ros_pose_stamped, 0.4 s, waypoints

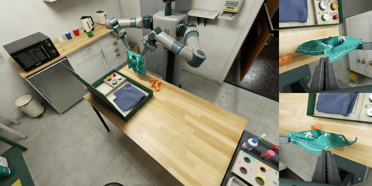R 463 -172 339, 0 57 -82, 0 -82 -57, 2. L 462 13 339, 0 -57 -82, 0 -82 57, 2. Base. Camera 1236 740 978, -45 -50 -74, -66 75 -11
right_pose: {position: {x: 0.4628, y: -0.1716, z: 0.3393}, orientation: {x: -0.955, y: -0.001, z: -0.002, w: 0.298}}
right_gripper: {position: 0.0020}
left_pose: {position: {x: 0.4621, y: 0.0131, z: 0.3394}, orientation: {x: 0.954, y: -0.002, z: -0.001, w: 0.301}}
left_gripper: {position: 0.0019}
base: {forward: 0.0000, left: 0.0000, turn_left: 0.000}

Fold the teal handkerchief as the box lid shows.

right_pose: {position: {x: 0.4626, y: -0.1716, z: 0.3394}, orientation: {x: -0.955, y: -0.001, z: -0.002, w: 0.298}}
right_gripper: {position: 0.0007}
left_pose: {position: {x: 0.4620, y: 0.0130, z: 0.3395}, orientation: {x: 0.953, y: -0.002, z: 0.000, w: 0.302}}
left_gripper: {position: 0.0000}
base: {forward: -0.0001, left: 0.0000, turn_left: 0.000}
